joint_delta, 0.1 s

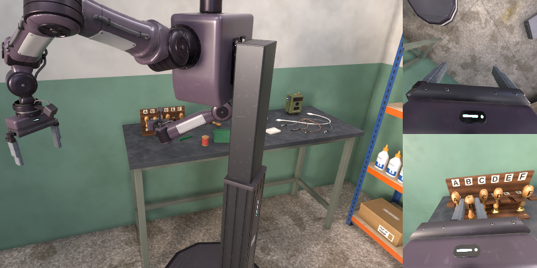R joints -1 -2 -25 68 68 3 -160, 515 -284 102, 71 -69 -14, -69 -72 -1, 23. L joints -15 113 -3 111 -64 14 117, 382 448 282, 0 0 -100, 0 100 0, 110. Torso joints 871. Base. Camera -372 871 684, 42 -81 -42, -88 -47 2

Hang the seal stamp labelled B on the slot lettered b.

R513505509484489497507478 L501500499500500500500500 B500500500
